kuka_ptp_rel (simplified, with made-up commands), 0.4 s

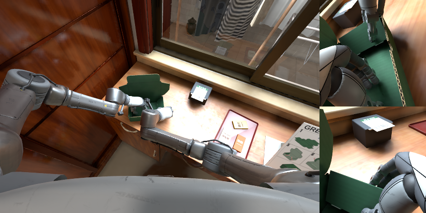R joints 25 2 -66 69 -19 -90 160, 572 2 45, 52 19 -83, 23 -97 -8, 31, tips 15 27 133, 24 74 135, 7 74 134, -11 72 131. L joints 56 42 -111 82 34 -1 32, 571 147 19, 1 -1 -100, -39 92 -1, 31, tips 15 -27 135, 25 -75 135, 7 -75 135, -11 -76 131. Torso joints 932. Base. Head 2 58. Camera 120 5 816, 53 2 -85, 4 -100 0

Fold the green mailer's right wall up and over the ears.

R: PTP_REL {A1 -0.54, A2 -0.10, A3 -1.02, A4 -1.25, A5 -2.79, A6 0.74, A7 3.17}
R: GRIP(14.0)
R: SET_thumb({thumb_x 0.1, thumb_y 1.6, thumb_z -0.7})
R: SET_index({index_x 0.0, index_y -2.2, index_z 0.0})
R: SET_middle({middle_x 0.0, middle_y -2.2, middle_z 0.0})
R: SET_ring({ring_x 0.0, ring_y -1.1, ring_z 0.0})
L: GRIP(30.4)
L: SET_thumb({thumb_x 0.2, thumb_y 0.9, thumb_z 0.2})
